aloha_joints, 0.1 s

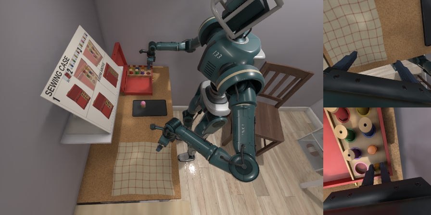R joints 8 42 -6 84 42 -80 2, 434 -446 52, 16 0 -99, -2 -100 0, 18. L joints 41 76 -67 124 63 -67 20, 354 302 155, 15 -8 -98, -50 -87 0, 110. Torso joints 509. Base. Camera 431 633 949, -8 -57 -81, -100 5 7
[0.717, 1.323, -1.166, 2.167, 1.097, -1.168, 0.352, 1.00, 0.137, 0.732, -0.107, 1.462, 0.737, -1.397, 0.028, 0.16, 0.509, 0.000, 0.000, 0.000]

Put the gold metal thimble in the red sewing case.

[0.717, 1.323, -1.166, 2.167, 1.097, -1.168, 0.351, 1.00, 0.138, 0.725, -0.111, 1.448, 0.731, -1.383, 0.023, 0.00, 0.509, 0.000, 0.000, 0.000]
